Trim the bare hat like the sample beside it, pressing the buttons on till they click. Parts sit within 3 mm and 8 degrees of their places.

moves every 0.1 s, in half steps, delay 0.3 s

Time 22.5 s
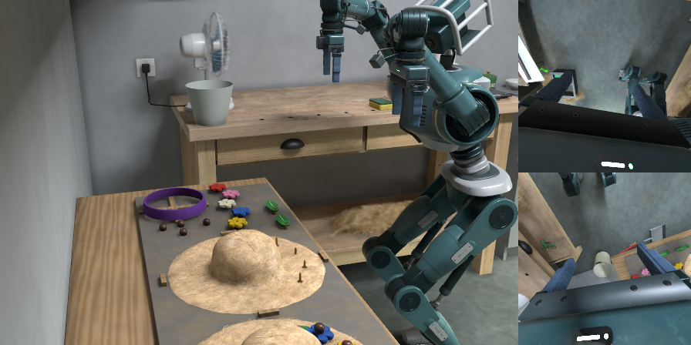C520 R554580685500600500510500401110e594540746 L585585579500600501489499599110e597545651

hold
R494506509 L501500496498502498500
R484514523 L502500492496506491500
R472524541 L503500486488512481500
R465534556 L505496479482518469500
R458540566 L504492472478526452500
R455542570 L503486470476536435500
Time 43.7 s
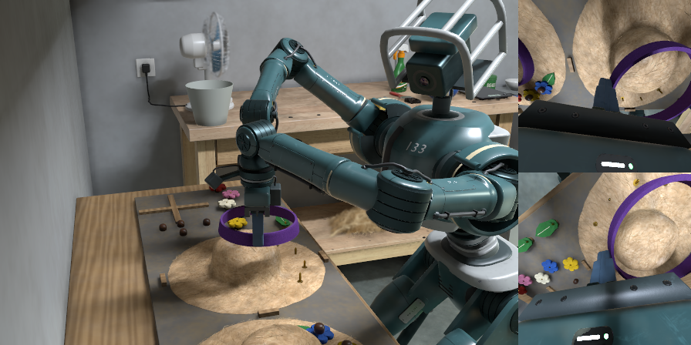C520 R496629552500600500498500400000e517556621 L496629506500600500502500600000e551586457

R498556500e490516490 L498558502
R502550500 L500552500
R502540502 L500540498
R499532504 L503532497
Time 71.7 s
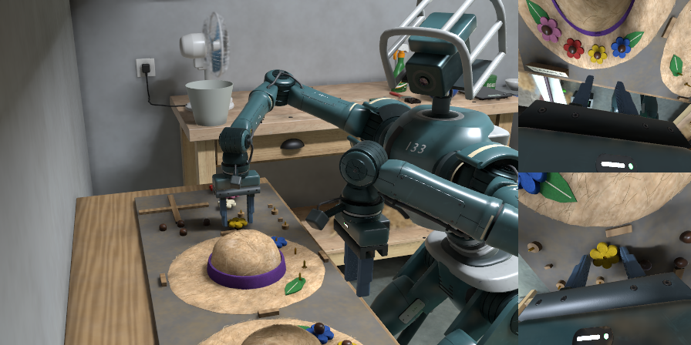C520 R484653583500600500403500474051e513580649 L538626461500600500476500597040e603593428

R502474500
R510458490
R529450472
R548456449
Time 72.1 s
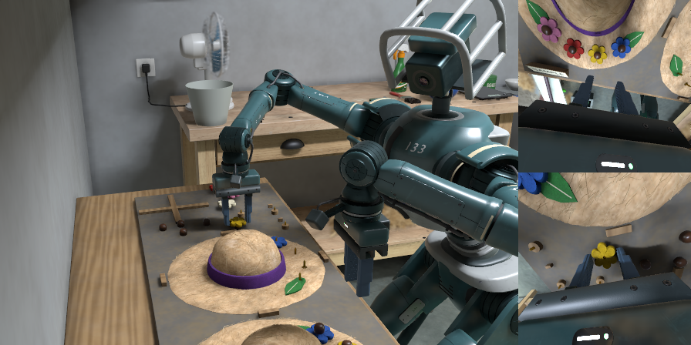C520 R484651583500600500403500474044e513580649 L538626461500600500476500597040e603593428

R567472431
R579488422e487472442
R583500416e487470429
R577508421
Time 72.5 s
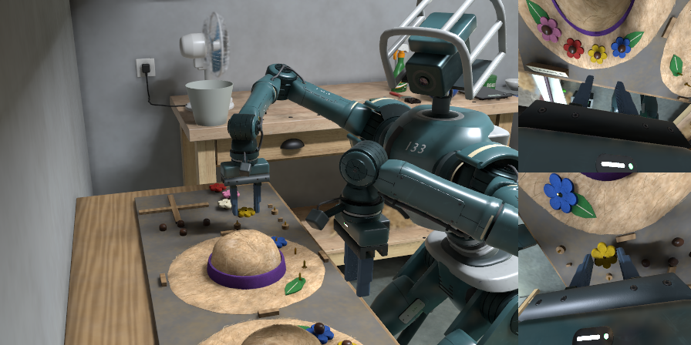C520 R491642576500600500403500475044e513575647 L538626461500600500476500597040e603593428

R574514429
R561516440
R543514456
R524510475
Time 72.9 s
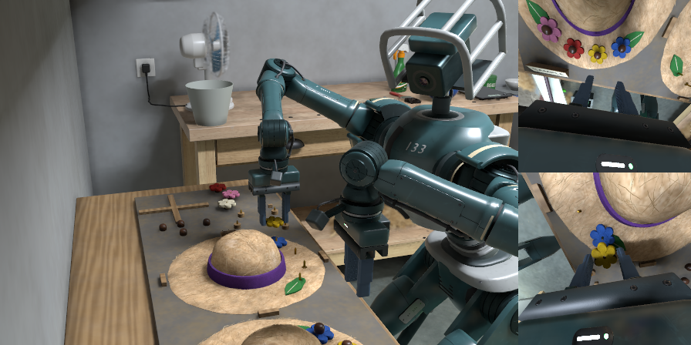C520 R508642559500600501403500474044e511569633 L539626461500600500476500597040e603593428

hold
hold
hold
hold
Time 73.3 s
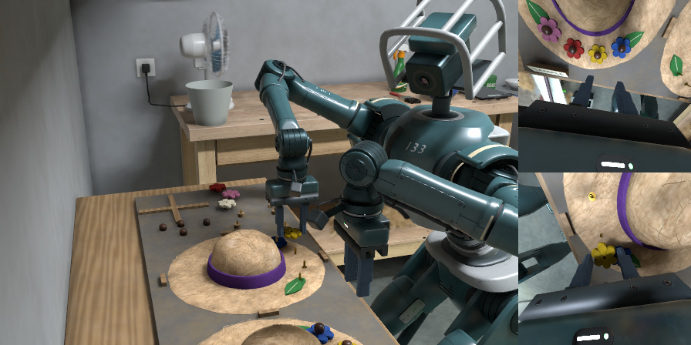C520 R516645551500600501403500474044e509569622 L538626461500600500476500597040e603593428

R504506484
R507510471
R507514469
R505514477
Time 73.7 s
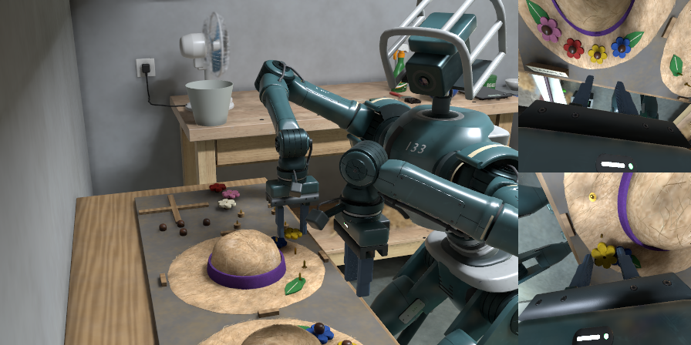C520 R516645550500600500403500475044e509569622 L538626461500600500476500597040e603593428

R503516486
R501518494
R500518500
R500518500
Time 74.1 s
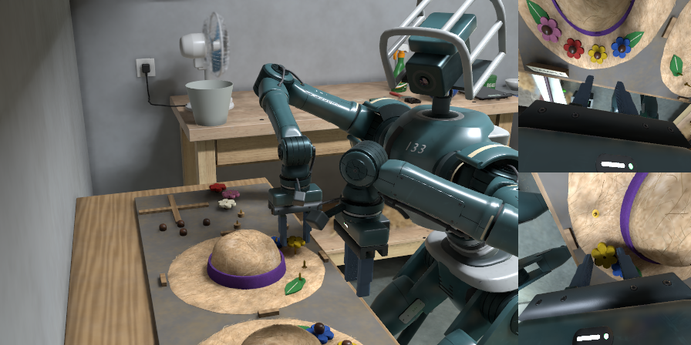C520 R518648545500600500403500475044e508570615 L538626461500600500476500597040e603593428

R500520500
R500520500e499502494
R500514500
R500504500
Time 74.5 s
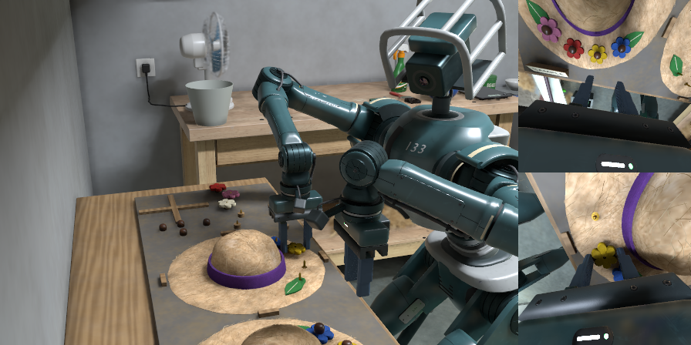C520 R518652544500600500403500474044e507572614 L538626461500600500476500597040e603593428

hold
hold
R500502500500500500508
hold
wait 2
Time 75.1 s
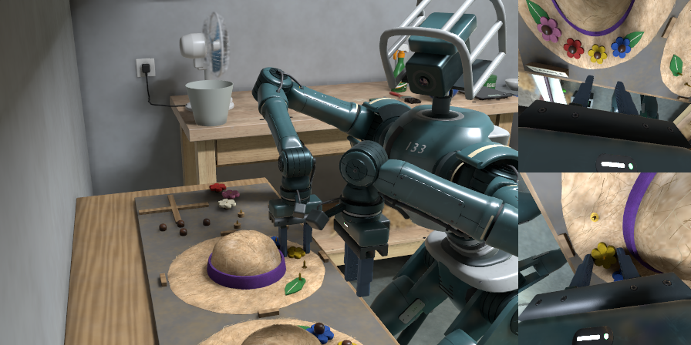C520 R518654544500600500403500474044e507572613 L538626461500600500476500597040e603593428

R500488500
R500470500
R493454513
R484444535
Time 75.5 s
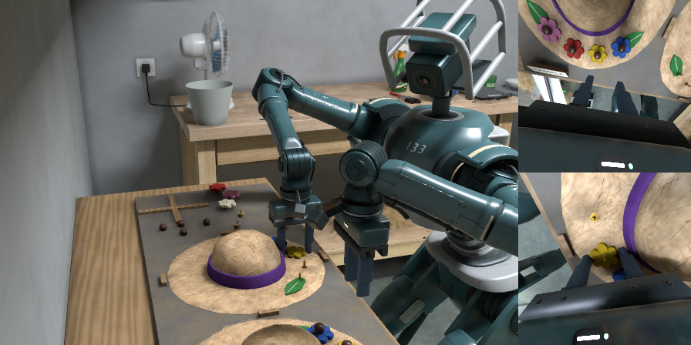C520 R518654544500600500403500474052e507572613 L538626461500600500476500597040e603593428

R469448563
R456464586
R448478603e521504607
R445482608
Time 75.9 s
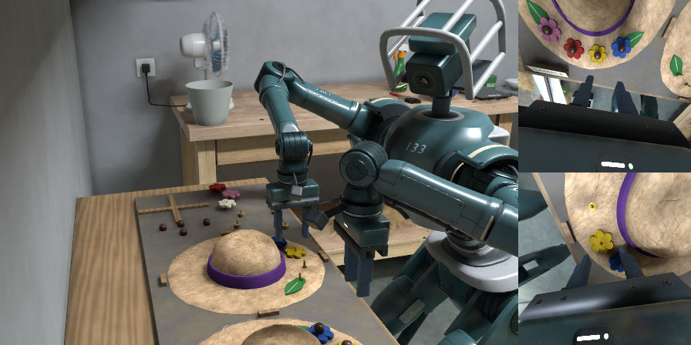C520 R515644549500600500403500474052e509569619 L538626461500600500476500597040e603593428

R446484609
R445490608
R445492608
R445494608e543526580
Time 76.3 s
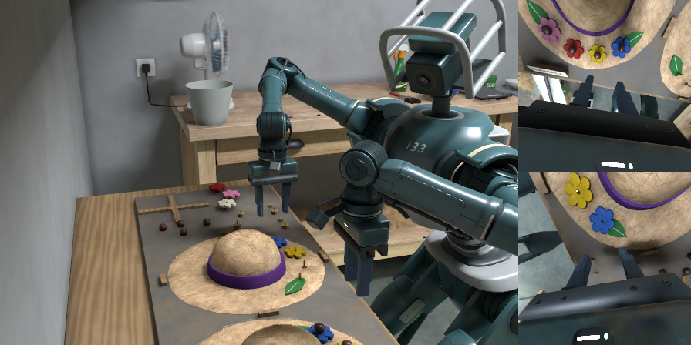C520 R503639573500600500403500474052e515571646 L539626461500600500476500597040e603593428

R446498609e544526569
R445500608e542530561
R445504608e537532552
R445508608e535532545
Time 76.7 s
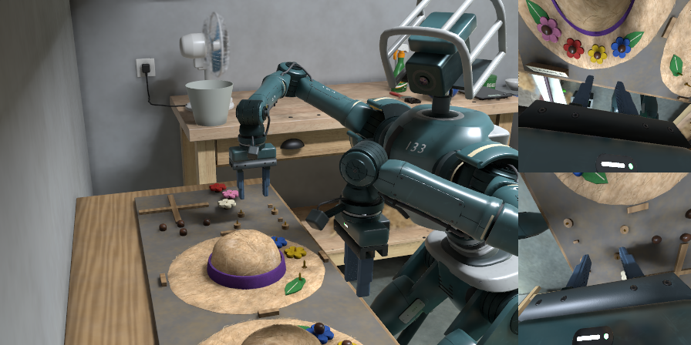C520 R493637594500600500403500474052e521576660 L538626461500600500476500597040e603593428

R447510607e532530538
R447514607e526526529
R448516603e520522521
R449516597e515520516
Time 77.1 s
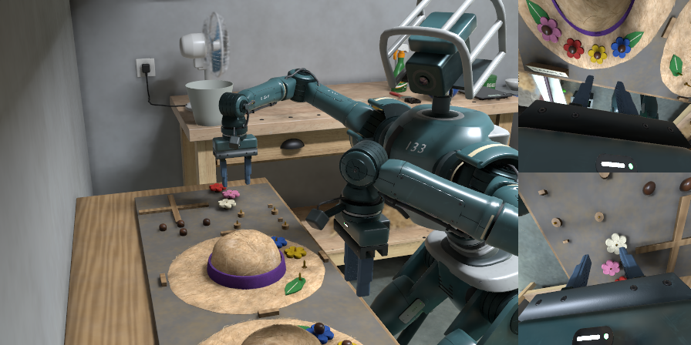C520 R480639620501600500403500474052e531584674 L538626461500600500476500597040e603593428

R459516581e506512508
R471512557
R482506533
hold
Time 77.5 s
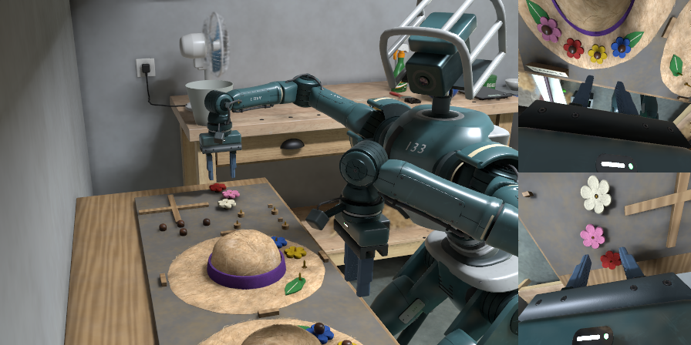C520 R471642638501600500403501474052e534588677 L538626461500600500476500597040e603593428

hold
hold
hold
R500514502500500502507
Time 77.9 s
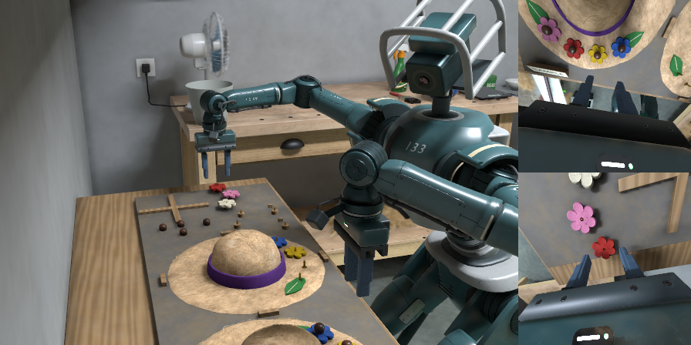C520 R468643644501600500403501474052e534589678 L538626461500600500476500597040e603593428

R501528504
R503536505
R502532502
R502528500
